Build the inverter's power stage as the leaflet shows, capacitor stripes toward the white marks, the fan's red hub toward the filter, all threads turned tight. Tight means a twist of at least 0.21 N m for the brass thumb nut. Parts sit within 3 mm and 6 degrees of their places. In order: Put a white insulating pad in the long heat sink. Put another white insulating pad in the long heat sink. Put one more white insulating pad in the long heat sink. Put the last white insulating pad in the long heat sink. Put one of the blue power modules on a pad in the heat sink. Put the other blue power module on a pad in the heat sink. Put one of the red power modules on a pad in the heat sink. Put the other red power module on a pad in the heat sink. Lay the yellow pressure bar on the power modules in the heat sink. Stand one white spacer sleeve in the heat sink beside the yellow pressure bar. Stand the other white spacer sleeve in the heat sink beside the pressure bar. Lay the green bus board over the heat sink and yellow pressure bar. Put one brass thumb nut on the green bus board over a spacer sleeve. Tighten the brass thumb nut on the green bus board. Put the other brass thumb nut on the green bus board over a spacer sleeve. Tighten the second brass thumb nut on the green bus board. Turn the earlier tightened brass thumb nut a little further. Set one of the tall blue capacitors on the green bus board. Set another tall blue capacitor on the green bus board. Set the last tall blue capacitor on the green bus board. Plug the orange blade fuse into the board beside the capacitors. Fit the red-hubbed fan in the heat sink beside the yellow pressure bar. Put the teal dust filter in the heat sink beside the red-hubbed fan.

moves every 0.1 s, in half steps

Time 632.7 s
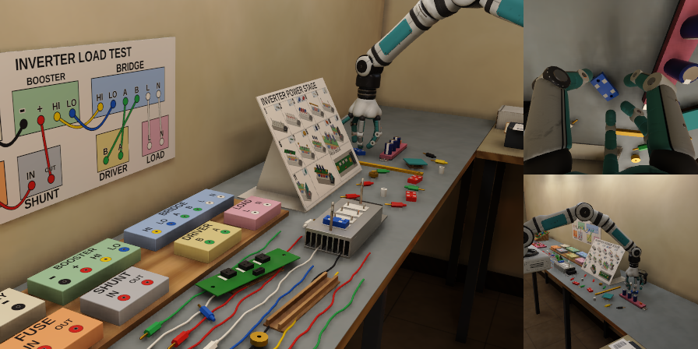C517 R591619733500600500530500404054t500445647i548484649m515520647r486520647l388464629e643495671

Ri524492499
Ri524492496
Ri524492494
Ri524492492
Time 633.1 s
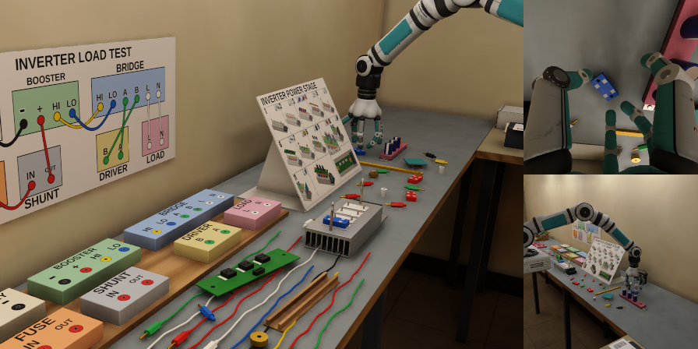C517 R591619733500600500530500404054t500445647i575476648m515520647r486520647l388464629e643495671

Ri523493489
Ri521493488
Ri516495490
Ri511497493
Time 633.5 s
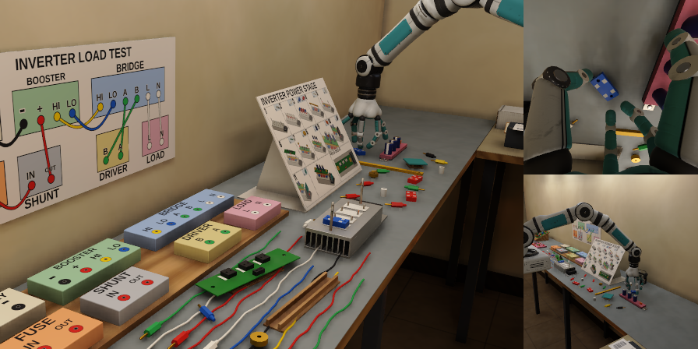C517 R591619733500600500530500404054t500445647i605466634m515520647r486520647l388464629e643495671

Ri507498495
R502500499i502499499
R501512497i502499499
R500524496i501499499
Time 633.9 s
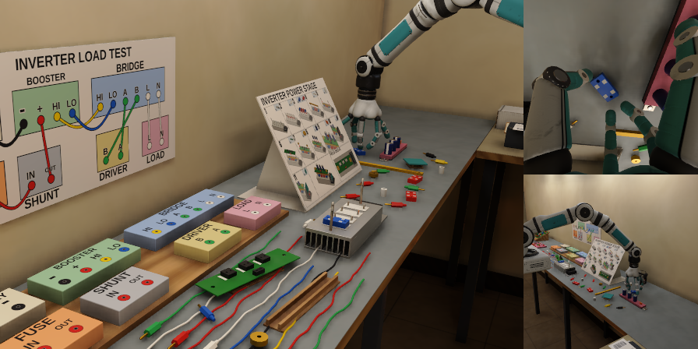C517 R591620733500600500530500404054t500445647i611464630m515520647r486520647l388464629e643495671

R500526496
R501522497
hold
R502502499
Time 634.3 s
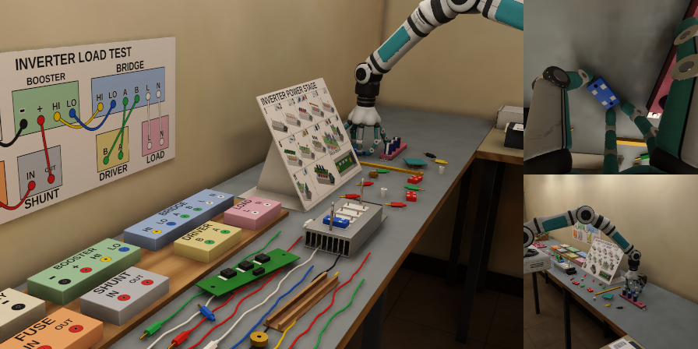C517 R591625732500600500530500404054t500445647i611464630m515520647r486520647l388464629e642499672

hold
hold
Rt500509500m498498500r502498500
hold
Rt500508499m498498500r502498500
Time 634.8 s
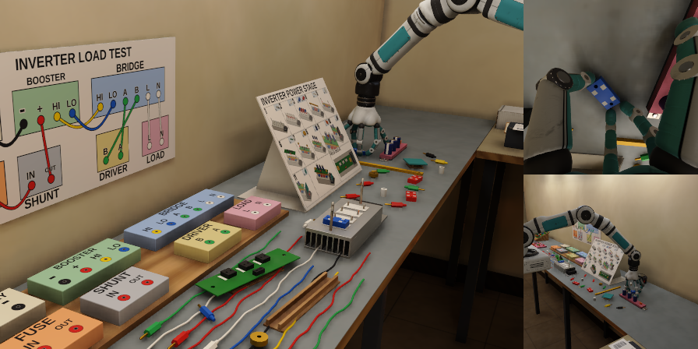C517 R591625732500600500530500404047t500451647i611464630m513519647r487519647l388464629e642499672

Rm498497500r502497500
Rt500502500
Rt500503500r501497500
Rt500505500m499497500r501497500
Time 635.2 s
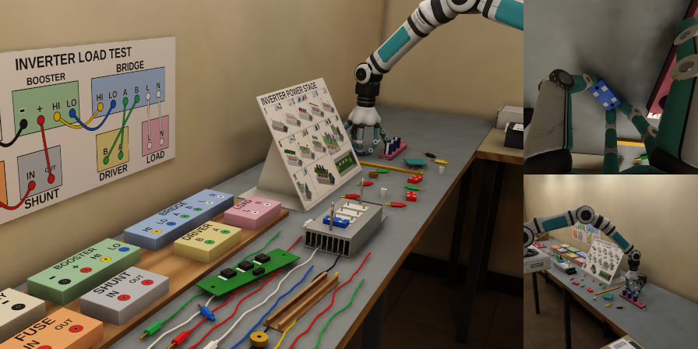C517 R591625732500600500530500404043t500454647i611464630m512517648r488517648l388464629e642499672

Rt500506499r501497500
Rt500507499
Rt500508498
Rt500508498r500497500
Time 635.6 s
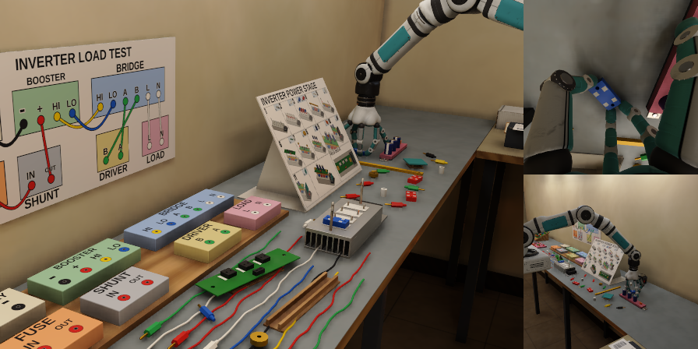C517 R591625732500600500530500404042t500455647i611464630m512517649r488517649l388464629e642499672

hold
R504496499
R508478499
R514454499
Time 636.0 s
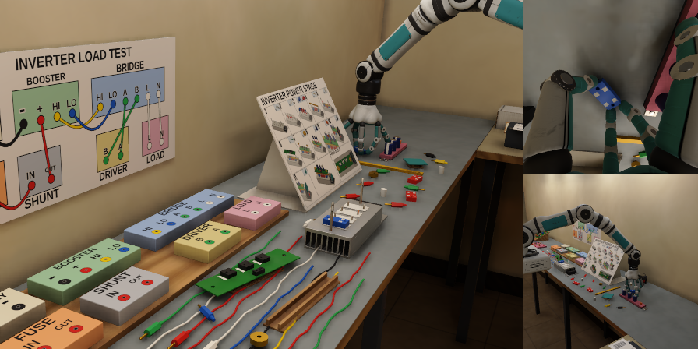C517 R592622732500600500530500404042t500456647i611464630m512518649r487518650l388464629e643497671

R525428497501496502500
R534412489500492500500
R534402476500490500500
R529402459500490500500
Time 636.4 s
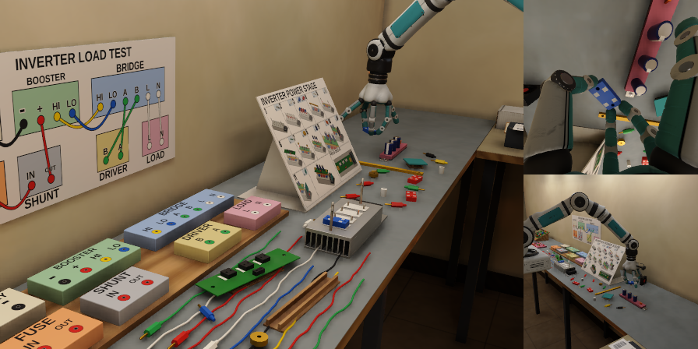C517 R598604729499600501535501406042t500456647i611464630m512518649r487518650l388464629e649481667

R520410441497490499500
R509420425497490499500
R498434413499488498500
R491446405499488498500
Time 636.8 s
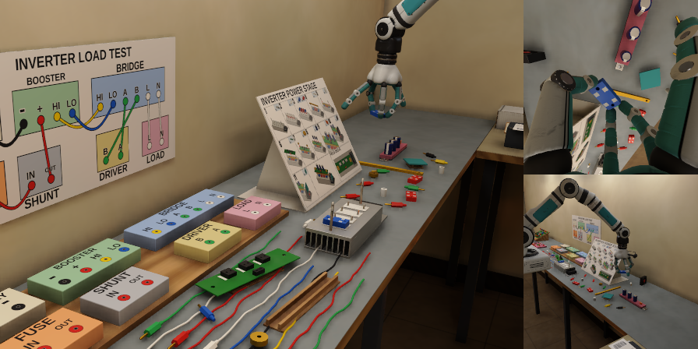C517 R599588712500600500543500410042t500456647i611464630m512518649r487518650l388464629e654464654

R484458399498488501500
R481466396498488501500
R478472395499486498500
R476478395499486498500
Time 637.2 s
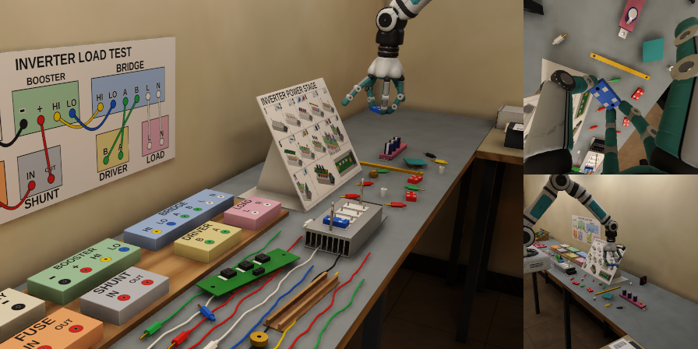C517 R595581690500600500551500414042t500456647i611464630m512518649r487518650l388464629e657455641

R474482396498486501500
R474484396498486501500
R474486394498486501500
R474488394498486501500
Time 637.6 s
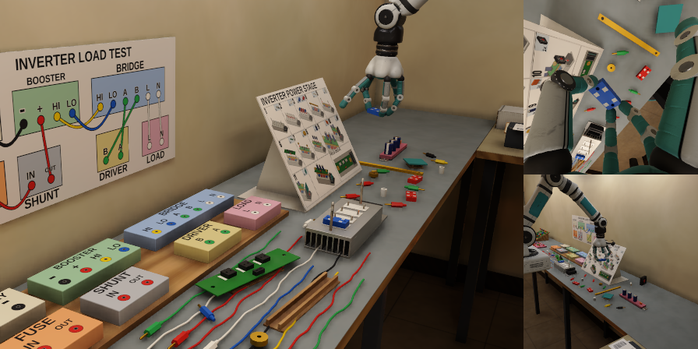C517 R589578667500600500560500420042t500456647i611464630m512518649r487518650l388464629e657450630

R474490396498486501500
R476492395498486501500
R475492394498486501500
R476492395498486501500
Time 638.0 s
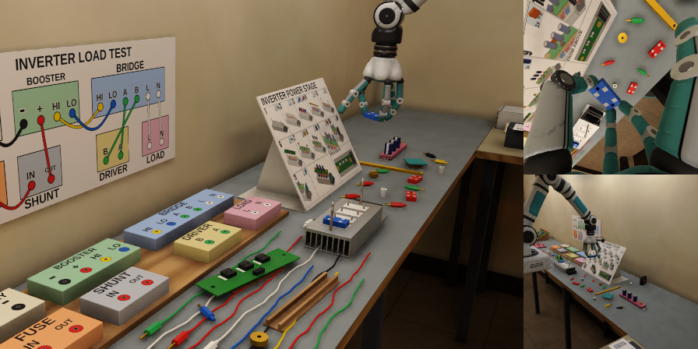C517 R583577643500600500568500427042t500456647i611464630m512518649r487518650l388464629e657448621

R476492395498486501500
R476494395498486501500
R478496395498486501500
R478498395498486501500
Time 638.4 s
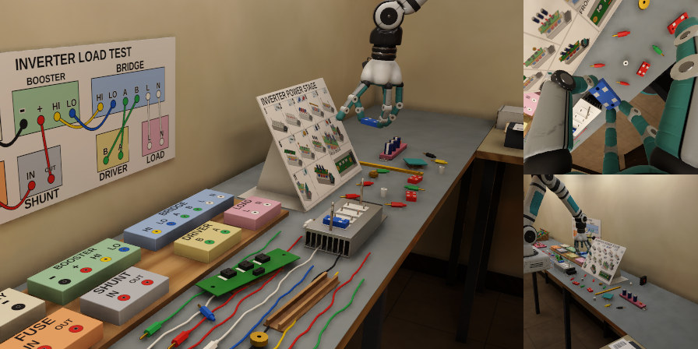C517 R578576620500600500576500435042t500456647i611464630m512518649r487518650l388464629e656448613

R478502395500486500500
R478508395500486500500
R479514397498488501500
R478520399498488501500
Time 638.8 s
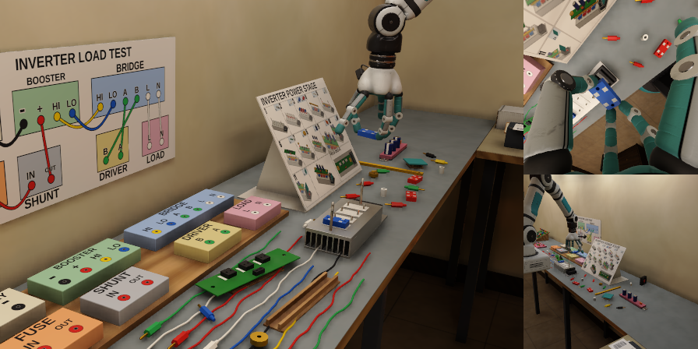C517 R573579597500600500582500442042t500456647i611464630m512518649r487518650l388464629e652450605

R476532402498488501500
R479546407498488501500
R479562420498490501500
R479576435498492501500
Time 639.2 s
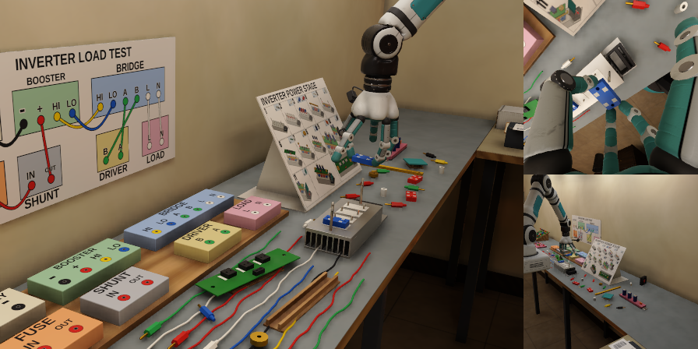C517 R568590578501600500586499449042t500456647i611464630m512518649r487518650l388464629e642457596

R484586459498492501500
R488586479498492501500
R493568494
R499548503499496503500
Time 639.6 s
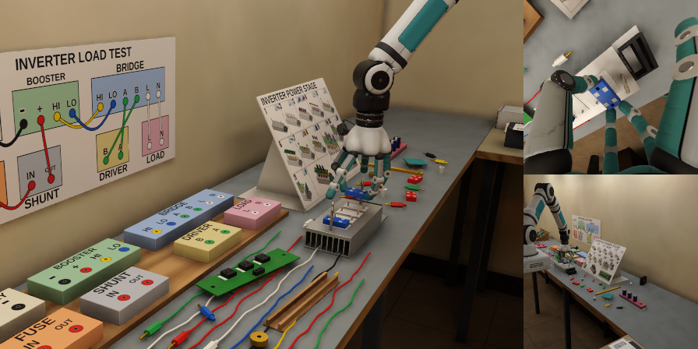C517 R565607573501600499588499453042t500456647i611464630m512518649r487518650l388464629e632468591

R501522504499498503500
hold
R503498501
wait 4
R503496503
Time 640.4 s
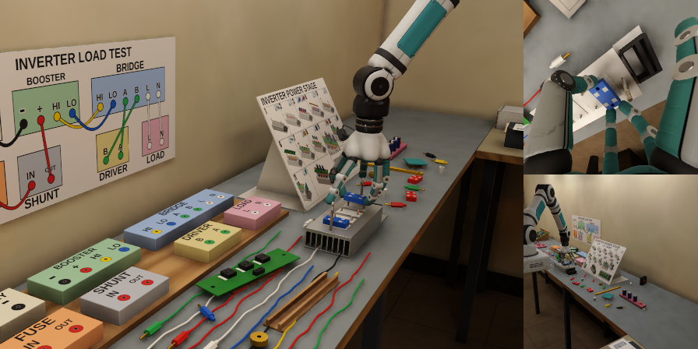C517 R565610574500600499589499454042t500456647i611464630m512518649r487518650l388464629e630470591

hold
hold
hold
R503500501497500499500
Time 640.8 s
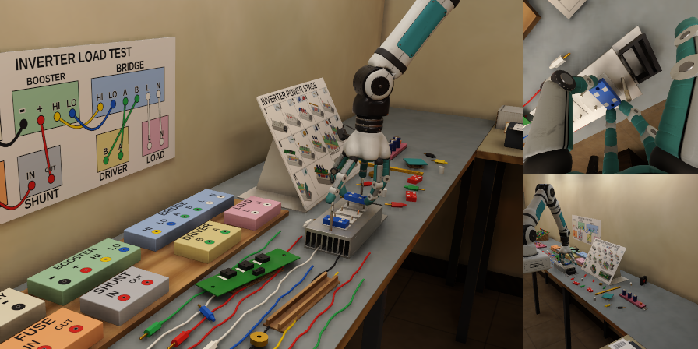C517 R565609574500600499589499454042t500456647i611464630m512518649r487518650l388464629e630470591

R505502502494498496500
R505502502494498496500
R503502501
R503502501
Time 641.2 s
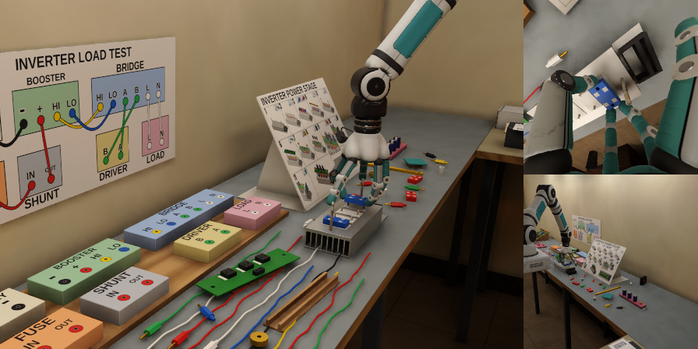C517 R565610574503600496589496455042t500456647i611464630m512518649r487518650l388464629e629471592

R503504501
R503506501
R503506501
R503506501
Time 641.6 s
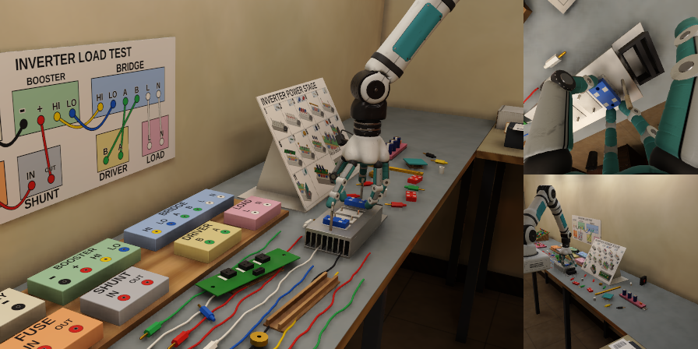C517 R565612574503600496589496455042t500456647i611464630m512518649r487518650l388464629e629472592

R503506501
R503504501
hold
hold
Rt500491500m503501500r498502500
